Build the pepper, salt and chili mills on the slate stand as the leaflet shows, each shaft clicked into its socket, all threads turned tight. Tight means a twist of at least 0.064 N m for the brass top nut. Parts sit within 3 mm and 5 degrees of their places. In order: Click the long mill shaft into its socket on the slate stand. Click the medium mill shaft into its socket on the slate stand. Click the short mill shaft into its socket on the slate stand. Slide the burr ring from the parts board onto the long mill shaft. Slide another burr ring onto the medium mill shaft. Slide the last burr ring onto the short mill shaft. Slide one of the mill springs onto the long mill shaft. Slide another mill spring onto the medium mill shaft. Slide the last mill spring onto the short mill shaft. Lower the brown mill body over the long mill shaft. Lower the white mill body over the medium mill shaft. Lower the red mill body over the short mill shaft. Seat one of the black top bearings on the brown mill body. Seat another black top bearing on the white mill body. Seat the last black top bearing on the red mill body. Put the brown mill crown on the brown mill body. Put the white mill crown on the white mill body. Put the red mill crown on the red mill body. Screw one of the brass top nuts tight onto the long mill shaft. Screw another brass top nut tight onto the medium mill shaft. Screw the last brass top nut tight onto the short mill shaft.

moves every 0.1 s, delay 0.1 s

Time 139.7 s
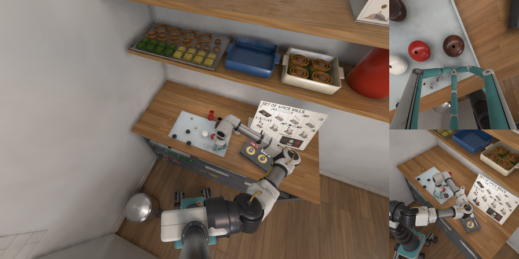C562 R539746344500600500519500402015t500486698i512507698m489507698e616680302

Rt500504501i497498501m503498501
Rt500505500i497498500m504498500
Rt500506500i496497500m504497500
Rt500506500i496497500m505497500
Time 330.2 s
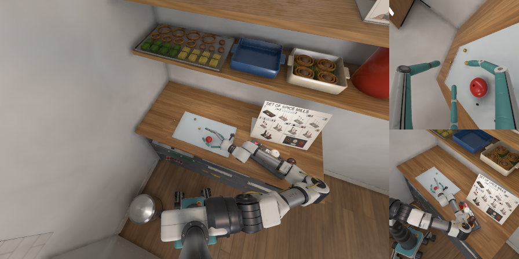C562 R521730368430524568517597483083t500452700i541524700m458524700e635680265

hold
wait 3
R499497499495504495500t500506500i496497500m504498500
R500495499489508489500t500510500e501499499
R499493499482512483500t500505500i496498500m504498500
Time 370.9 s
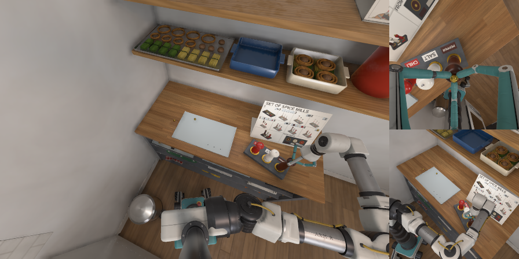C561 R642710307500600500494500400014t500487667i511506667m488507667e635635218

R499498499500575500500
R499498499500575499500e499493501
R498498500500576499500
R499498500500576500500
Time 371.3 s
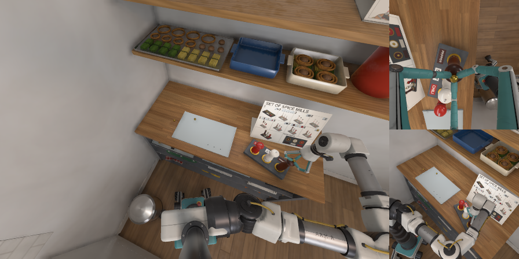C561 R642710307500600500413500450014t500487667i511506667m488507667e634632218

R499498500501569500500e498492502
R499498500501557500500
R499498499500546500500
R499498500500540500500e500498502
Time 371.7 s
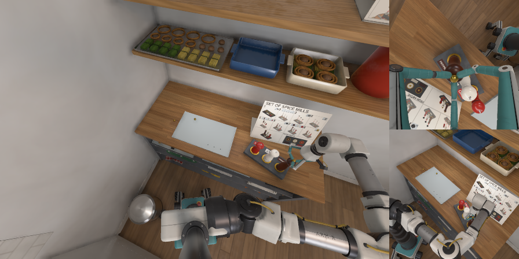C561 R642710307500600500402500518014t500487667i511507667m488507667e633629218

R499498500500538500500
R499498500500537500500
R499498499500537500500
R499498500500537500500
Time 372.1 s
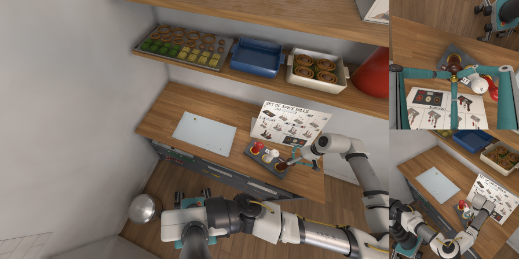C561 R642710307500600500420500560014t500487667i511507667m488507667e633627218

R499498500500537500500e500497502
R499498500500537500500
R499498499500537500500
R499498499500538500500
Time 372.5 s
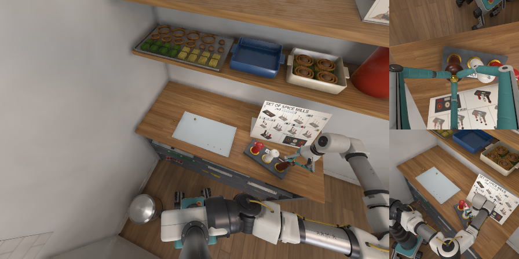C561 R642710307500600500458500591014t500487667i512506667m489507667e632625219

R499498499500531500500t500502499i495500497
R499498500500519500500
hold
hold
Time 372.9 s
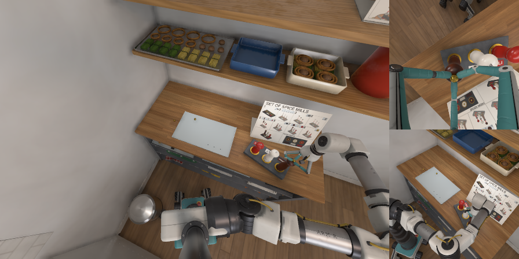C561 R642710307500600500489500599014t500487667i511507667m489507667e632622219

hold
R499498499500499500500t500502499i497499498m502498498
R499498499500494500500t500501500i499500500m501499500
R499498499500475500500t500499500i501500500m499500500e503510500
R499499499500453501500i501501500m499501500
